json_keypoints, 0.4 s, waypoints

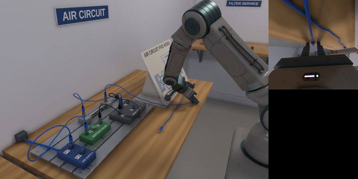R 382 -292 16, -43 -56 -71, 78 -62 1, 26. Base. Camera 185 715 516, 44 -80 -41, -87 -49 0
{"arm": {"points": [433.7, -224.6, 100.6, 363.9, -277.5, 15.5, 399.8, -305.9, 15.9]}, "base": [0.0, 0.0, 0.000]}

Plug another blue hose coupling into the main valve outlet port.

{"arm": {"points": [434.0, -225.2, 95.9, 374.1, -285.5, 10.6, 389.8, -297.9, 10.7]}}
